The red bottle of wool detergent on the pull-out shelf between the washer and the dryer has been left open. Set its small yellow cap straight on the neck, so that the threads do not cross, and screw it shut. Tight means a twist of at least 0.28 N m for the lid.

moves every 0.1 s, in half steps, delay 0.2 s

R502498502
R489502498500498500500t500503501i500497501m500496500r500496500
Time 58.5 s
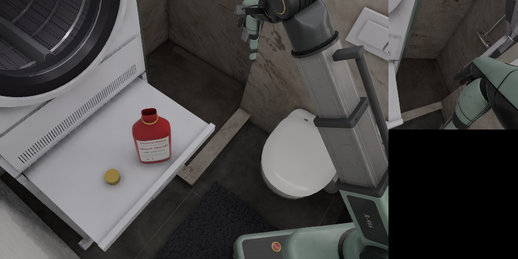C558 R539627393500600500489500599096t515488623i521606624m504606625r487607622e559594355

R470508494500496500500t500507501i500493501m500493500r500493500
R442518490500490500500t500510501i500490501m500490500r500490500
R419524485500486500500t500511500i500490500m500489500r500490500
R398530482500484500500t500502500i500499500m500499500r500494500
R387534478498482500500t500514501i500493501m500496500r500495500
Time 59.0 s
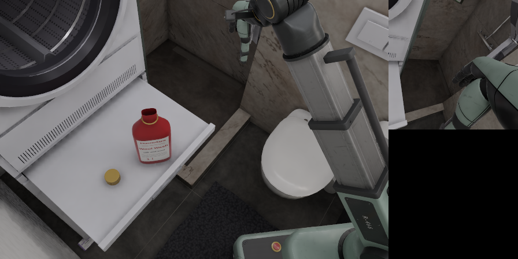C558 R532629391500600500485500599086t515497624i521596626m504598625r488598622e555595354

R380536478498482502500t500503500i500498500m500498500r500499500
R380536478498480502500m500495500r500498500
R380536478500480502500t500501500m500498500
R382538477500480502500t501518499i500491500m500494499
R384542475500482502500t500499500i500499500m500499500r500499500
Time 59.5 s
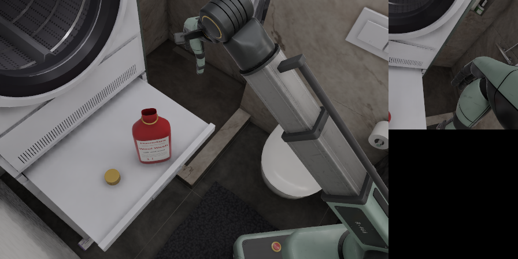C558 R505637386500600500471500596073t515504625i521591626m504592625r488592622e535601352

R385548472500482502500
R391556469498480502500
R396564466498480502500
R405572462498480500500
R413580460500482500500
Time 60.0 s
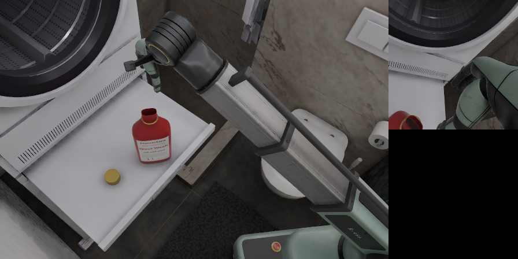C558 R478649380500600500457500590071t515504625i521590626m504590625r488591622e514610348

R421588456500480502500
R429594457500480502500
R440600454500480502500
R450604452498482502500
R460610450498482502500
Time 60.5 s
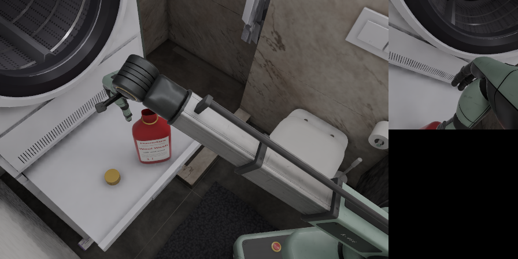C558 R458669370501600500443500582072t515503625i521590626m504590625r488591622e499626342

R468612450498482500500
R475612450500480500500
R481608453500482500500
R486596458500484502500
R490582463498486502500
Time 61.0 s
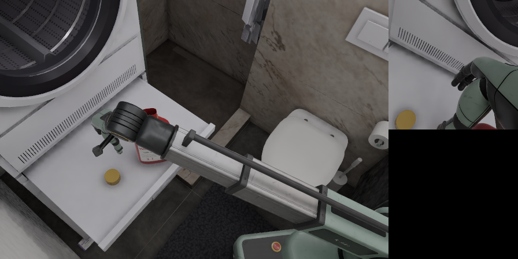C558 R449694358501600500431500573072t515503625i521590626m504590625r488591622e494649334

R491564471498490500500
R494546481500492500500
R495528489
hold
hold
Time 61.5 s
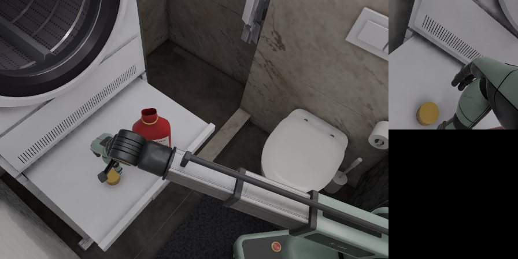C558 R447711351500600500425500566072t515503625i521590626m504590625r488591622e494665329

hold
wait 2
R502496502
R505496503
hold
hold
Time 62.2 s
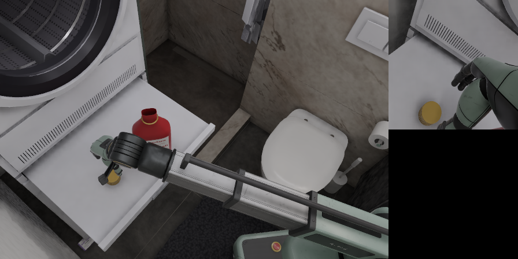C558 R447712350500600500425500566072t515503625i521590626m504590625r488591622e494666328

hold
R496516499t500501500i500499500m500498500r500498500
R493536497t500500499i500501500m500499500r500496500
R489564496498498500500t500511500i500494500m500497500r500497500
R489578496t500501500i500499500m500499500r500499500
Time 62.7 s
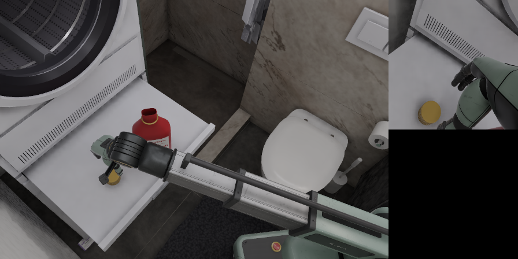C558 R447712350500600500425500566072t515503625i521590626m504590625r488591622e494667329

R493582497t500502500r500499500
R498572498t501513499i500494500m500495499r500496500
R500554502t500501500i500499500m500499500r500499500
R502540502t500502500i500497500m500496500r500496500
R502520502t499500500i500496499m500495500r500495500
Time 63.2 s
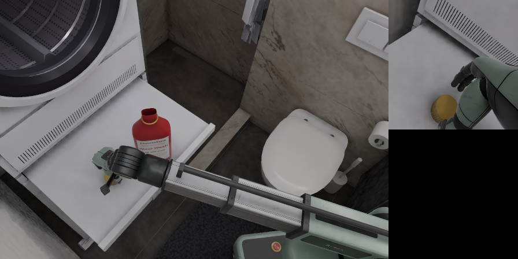C558 R444729349500600500424500565062t515510624i521587626m504587625r488587622e492681328

R502508502t500504500i500496500m500495500
Ri500495500m500495500r500495500
Rt500504500i500495500m500495500r500495500
Rt500503500i500495500m500495500r500495500
Rt500503500i500495500m500495500r500495500
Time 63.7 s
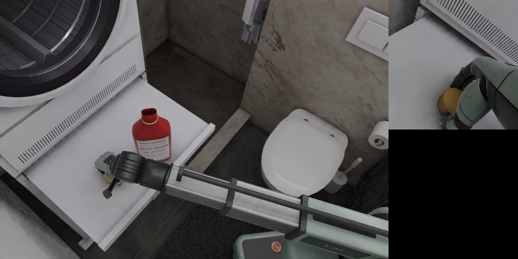C558 R444735349500600500424500565050t515515624i521581625m504580625r488580622e492686328

Rt500503500i500495500m500495500r500495500
Rt500499500i500495500m500501500r500495500
Rt501516497i500492499m500497499
Rt503533491i499484497m500492498
Rt505545483i499477493m500487496
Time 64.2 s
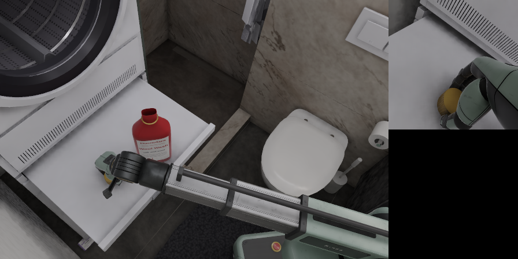C558 R444734349500600500424500565043t515516625i521575626m504575625r488572622e492686328

R502496502t504542484i499475493
R502480502500496500500t504542483i499472491m501483495r500498500
R502458502500492500500r500497500
R505432505500480500500
R510416508500470500500
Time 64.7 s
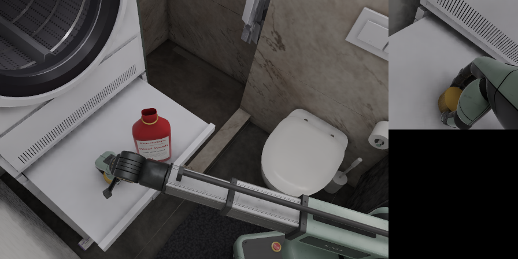C558 R444734349500600500424500565039t515522624i521575626m503576625r488570622e492685328

R517402513498460500500
R524396515498456500500
R527394519498456500500
R529394520500456500500
R529396520500456500500
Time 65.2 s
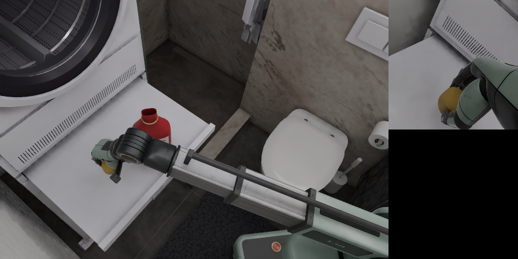C558 R447715351500600499411500545039t515521624i521575626m503575625r488568622e497669335

R529396520500454500500
R527396521498454500500
R529394520498454500500
R530394522498456500500
R534398523500456500500
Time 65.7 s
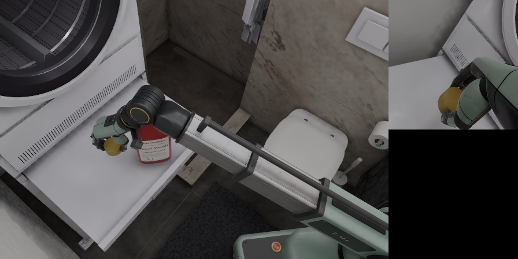C558 R453691355500600500401500510039t515521624i521575626m503575625r488568622e503649347

R544406531500456498500
R555416537500456498500
R568436546498456498500
R573458549498458500500
R570482548498464500500
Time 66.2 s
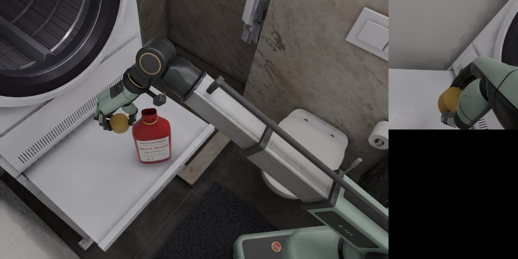C558 R462669360500600500403500475039t515521624i521575626m503575625r488568622e508629360

R561496542500470498500
R546506533500478498500
R534506523500484498500
R520504514
hold
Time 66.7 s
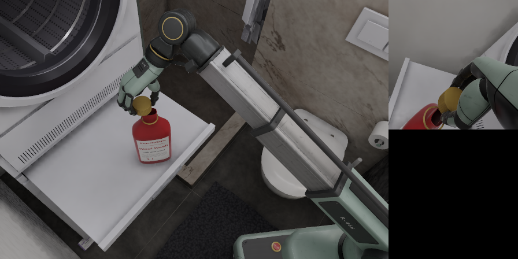C558 R476664370500600500414500449039t515521624i521575626m503575625r488568622e516625375

hold
hold
R504498499
R506500499t503542483
R505504497
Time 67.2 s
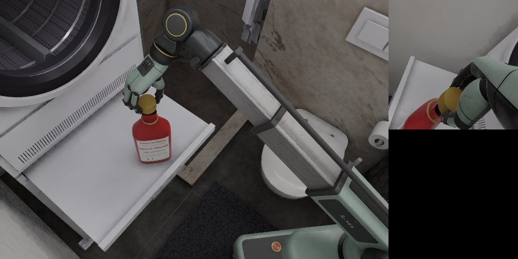C558 R478665372500600500416500446039t515521624i521575626m503575625r488568622e517625377

R505508497
R505510497
R504512499
R504512501
R502512502
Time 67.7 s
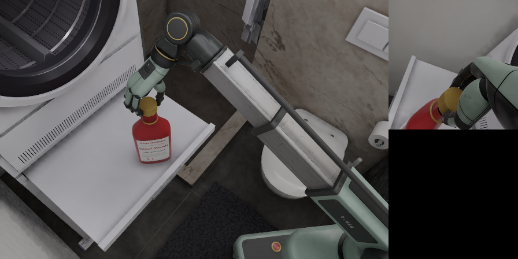C558 R479667371501600500416500446039t515521624i521575626m503575625r488568622e518627376

R502510502
R502510502
R502512502
R502512502
R502512502
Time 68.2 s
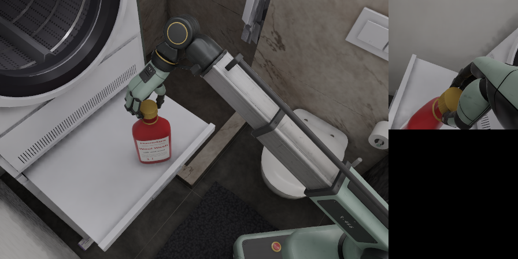C558 R479670371500600500416500447039t515521624i521575626m503575625r488568622e518630376

R502510502
R502512502
R502512502
R502512502
R504510501
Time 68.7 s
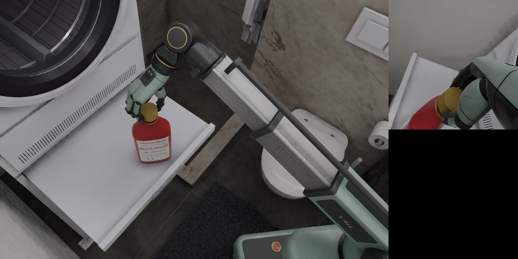C558 R479673371501600500416500447039t515521624i521575626m503575625r488568622e518632376

R504510501
R502498502
hold
hold
hold
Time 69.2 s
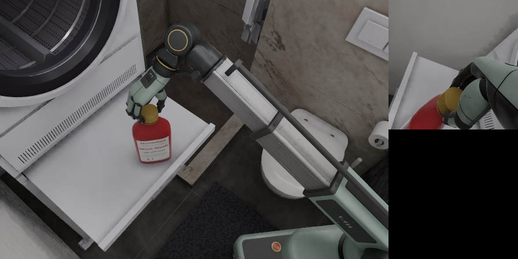C558 R479675371500600500415500447039t514521624i521575625m503575625r488568622e519634376

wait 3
R502504502500502500500
R502508502500508500500
R502512502500526500500
R500512502500546498500
R500514500500574498500
R498514500500596498500
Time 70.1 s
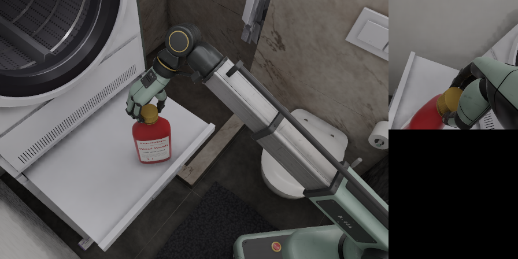C558 R479675371500600500413500451039t513521624i521574625m503575625r488568622e520634374

R500514500500608500500
R498514502500612500500t507542483
R498516502500614500500t507543482i499474492m501485496
R499516504500614498500
R499516504500614498500
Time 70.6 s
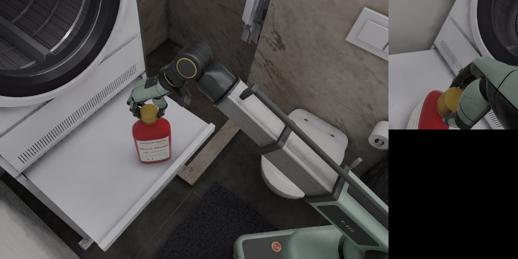C558 R478675370500600499402500520039t513521624i521574625m503575625r488568622e525635358

R499514504500614498500
R499516504500614498500
R499516504500614500500
R499516506500614500500
R501516506500612500500
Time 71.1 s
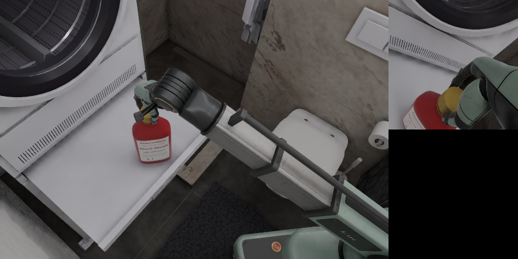C558 R478675370498600498454501589039t514521624i522574625m504575625r488568622e515635340

R501516506498598498500
R501516506498578498500t504535488i498479495m500488497
R501514504498546498500t501514497i499492499m500495499
R500514502500520500500t499500500i500501500m500500501
R502514502500502500500t501500500m500501500r500501500
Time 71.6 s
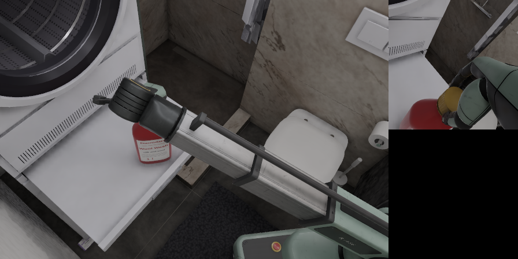C558 R477675371496600500532501595039t514521624i522574625m504575625r488568622e496635337

Rt501500500i500501500m500501500r500502500
R502504502500496500500i500501500m500501500
R502500502500492500500t500499500i500503500m500503500r500503500
R502500502500468500500t500494500i500507500m501507500r500508500
R502500500498440500500t501489500i499509500m501510500r500513500
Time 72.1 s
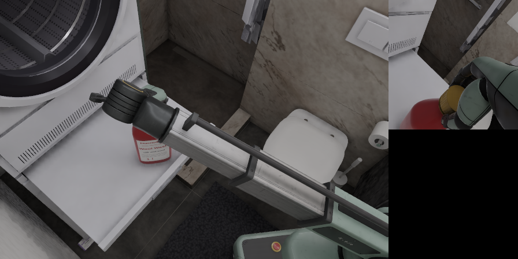C558 R477677371497600501539501592044t514518624i522576625m503577625r488569622e494636337

R504496499498408500500i499508500m500509500r500513500
R504490499498388502500t501495500i499504500m500504500
R504484499500376502500i499500500m499500500
R506484499500374502500t500501500i500498500m500498500
R504488501500372500500m500497500
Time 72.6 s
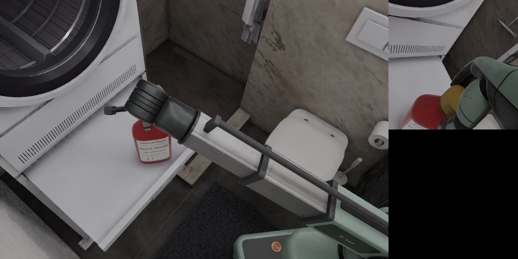C558 R477677371498600498489502599064t515508624i521586625m504588625r488584622e507636337

R504490501498372500500i500499500
R505492503498372500500
R507494503498372502500
R507496503498372502500
R505496505498374502500t500502500i500499500m500499500r500499500
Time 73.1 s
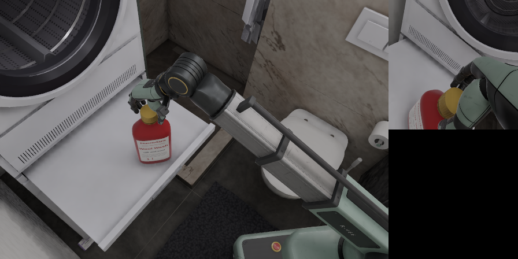C558 R478675370502600497410503544061t515509624i521585625m504585625r488585622e523634352

R503496505498390500500t500505500i500495500m500495500r500495500
R503498505500412500500t500505500
R503498503500446500500t500505500i500495500m500495500r500495500
R504498501498474500500t500504500i500495500m500495500r500495500
Rt500504500i500495500m500495500r500495500
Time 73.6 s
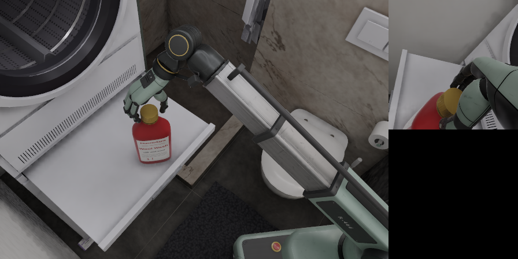C558 R479675371503600500410503456053t515513624i521581625m504581625r488581622e519633373

Rt500504500i500495500m500495500r500495500
Rt500504500i500495500m501500500r500495500
Rt500499500i500499500m501500500r500495500
R502502502t501514498i500492499m500496499
R502508502t503531492i499483496m500490498
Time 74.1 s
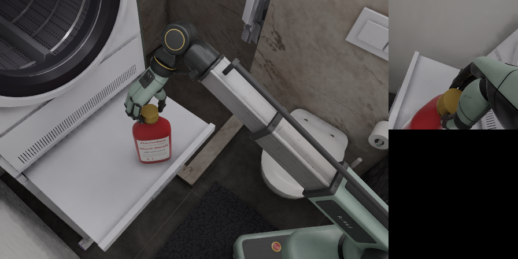C558 R479675370503600500416503446043t515517624i521575626m504576625r488574622e517633375

R502514502t504543484i499475492m500486496
R502516502500504500500i499474492
R500516502500518500500t504541484i499472492m500484496r500498500
R500516502500536498500
R498516502502558498500t505542483i500473492r500498500
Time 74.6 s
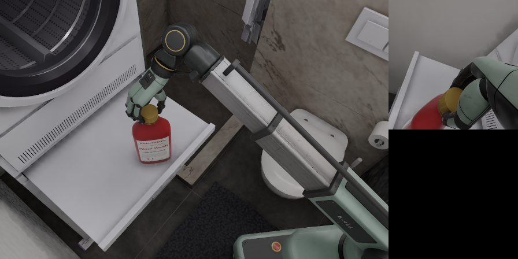C558 R479675370503600500415502447039t515521624i521574625m504576625r488571622e517634375

R498518502500578498500i500473492m501485496
R498518502500588500500
R498516502500592500500
R498518502500592498500
R498518502500594498500
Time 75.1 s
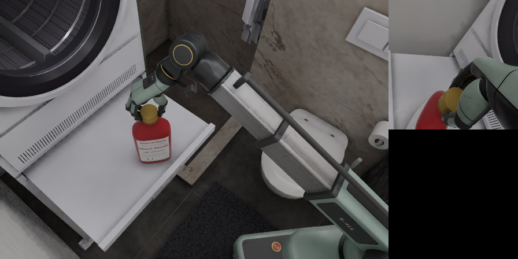C558 R479675370503600498401502490038t515522624i521574625m504576625r488569622e523635366

R499518504500594500500
R499518504500594500500
R499518504500594498500
R499518504500592498500
R501518504500584500500
